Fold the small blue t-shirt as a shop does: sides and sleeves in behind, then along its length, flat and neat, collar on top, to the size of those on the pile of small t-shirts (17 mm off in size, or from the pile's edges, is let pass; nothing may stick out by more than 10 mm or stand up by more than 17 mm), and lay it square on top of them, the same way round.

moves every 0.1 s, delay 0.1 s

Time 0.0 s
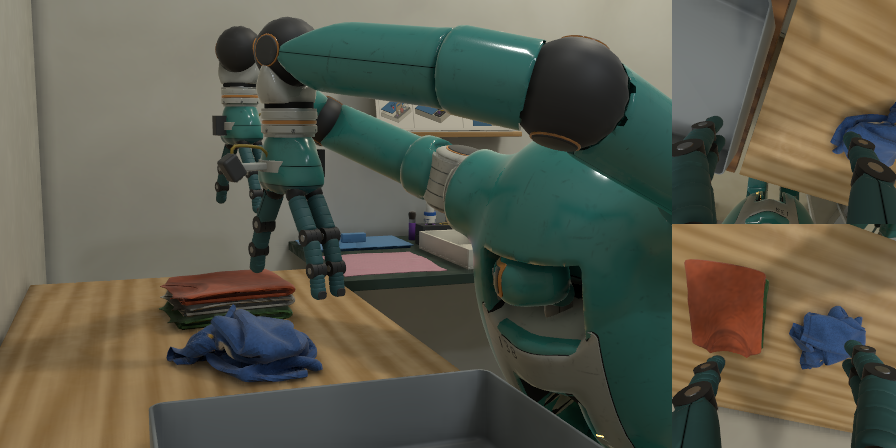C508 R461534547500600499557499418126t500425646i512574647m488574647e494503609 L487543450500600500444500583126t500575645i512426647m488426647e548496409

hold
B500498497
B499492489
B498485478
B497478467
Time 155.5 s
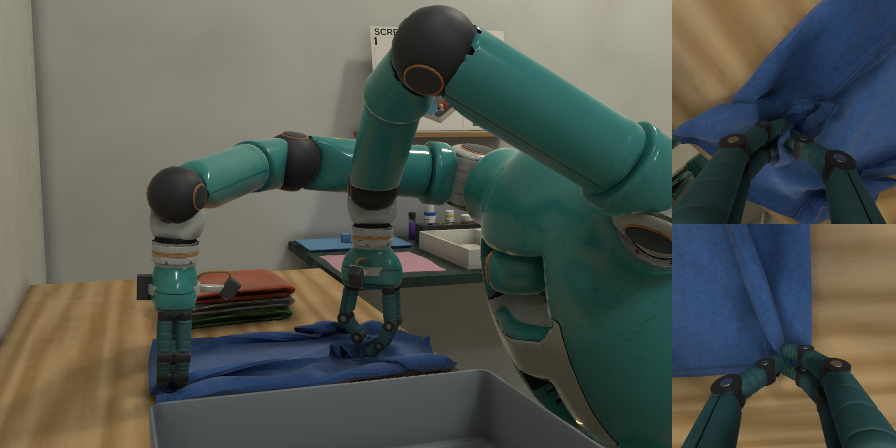C508 R445583481494600498524500403000t500494644i512504647m488502647e481519549 L513582512500600500409500542000t500508646i512496647m488496648e526484450

L502486497500512501500
L503486497500512500500
L503486497500511500500
L503488496500511500500
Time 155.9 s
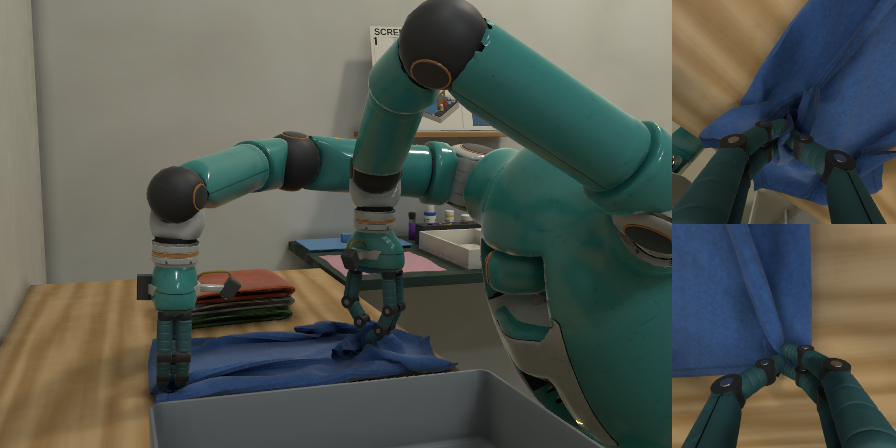C508 R445583481494600498524500403000t500494644i512504647m488502647e481519549 L514576511500600500418500558000t500508646i512496647m488497648e528482446

L503488495500512500500
L504488494500514500500e506495492
L504488494500515500500
L505489493499515500500
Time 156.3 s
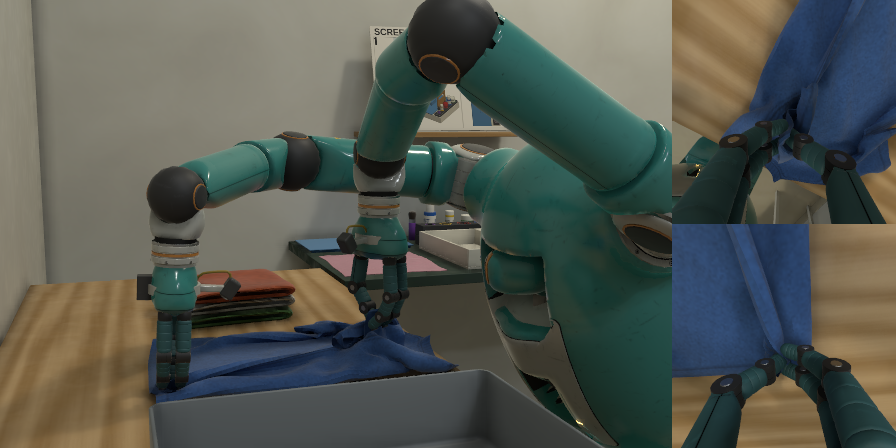C508 R445583480494600498524500403000t500494644i512504647m488502647e481519549 L515571508500600500431499572000t500508646i512497647m488497648e530480442

L505490491499515499500
L506489490500516499500
L506489489500516500500
L507490488500515500500
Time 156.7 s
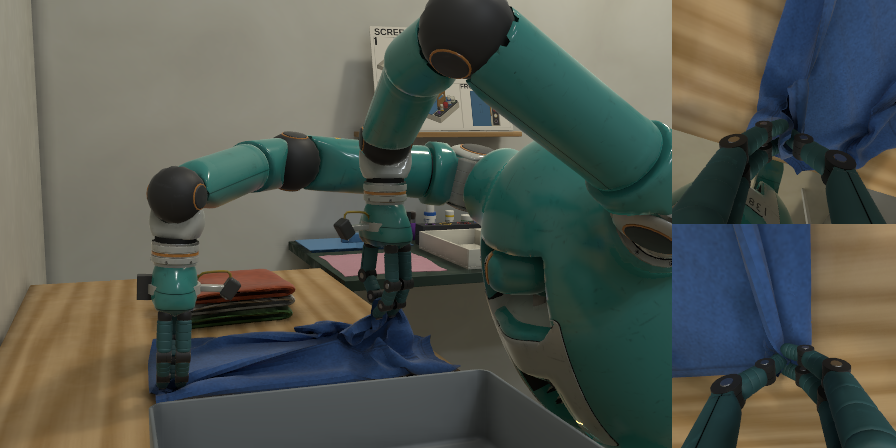C508 R445583481494600498524500403000t500494644i512504647m488502647e481519549 L518566504500600500450500586000t500507646i512497647m488497648e532480436

L507490487500515500500
L508491486500515500500
L509491485500516500500
L509491484499516499500
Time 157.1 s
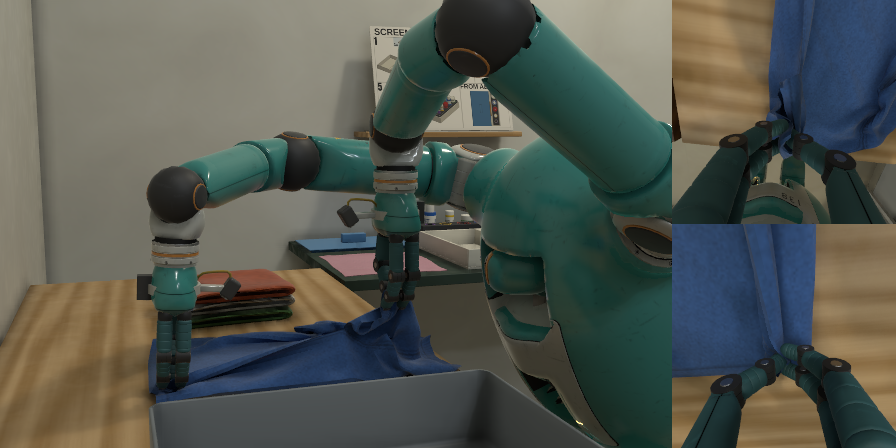C508 R445583481494600498524500403000t500494644i512504647m488502647e481519549 L521562499500600500470500595000t500507646i512497647m488497648e536480428

L508492485499514499500e510499484
L505496490500509500500e508498490
hold
hold
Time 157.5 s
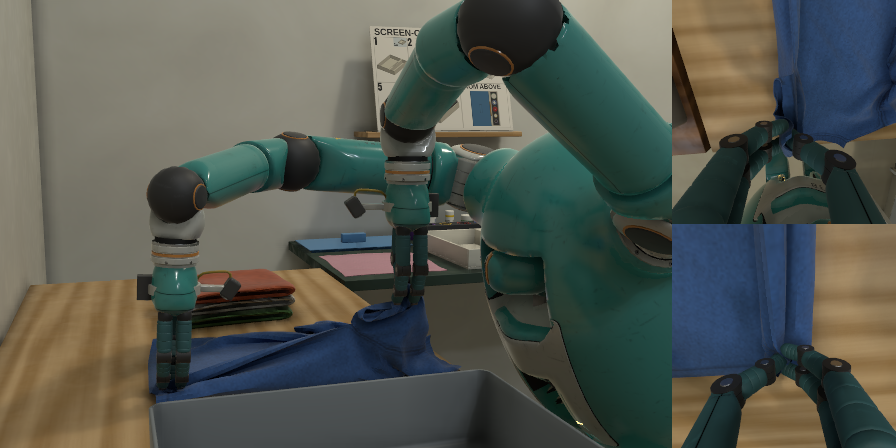C508 R445583480494600498524500403000t500494644i512504647m488502647e481519549 L524559493500600500487500599000t500507646i512497647m488497648e539480423

hold
hold
hold
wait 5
L500499504500507500500
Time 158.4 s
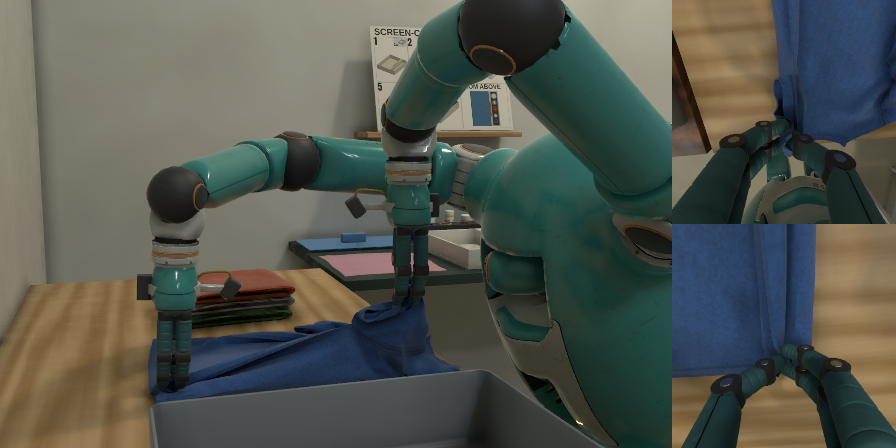C508 R445583481494600498524500403000t500494644i512504647m488502647e481519549 L523559494500600500487500599000t500507646i512497647m488497648e539480424

L499500507500514500500
L499501509500516500500
L499501509500516500500
L499501509500517500500
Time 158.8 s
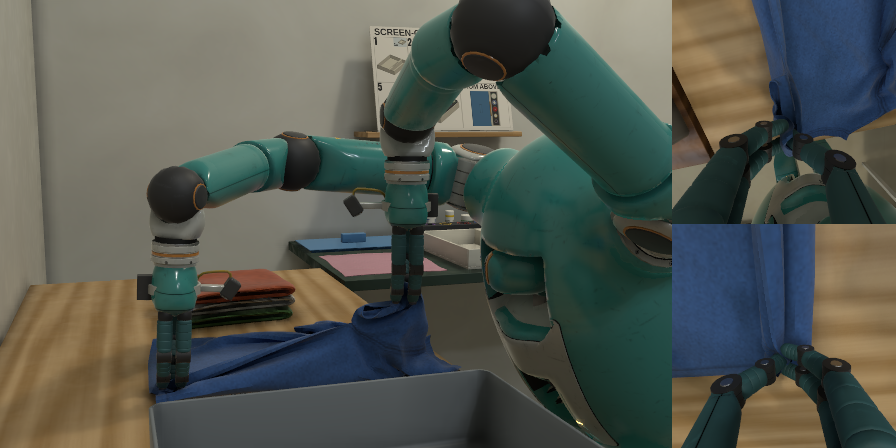C508 R445583481494600498524500403000t500494644i512504647m488502647e481519549 L523559497500600500505500600000t500507646i512497647m488497648e536482426

L499502509500517499500
L499503509500516499500
L499503510500516500500
L499503510500517500500e494502510
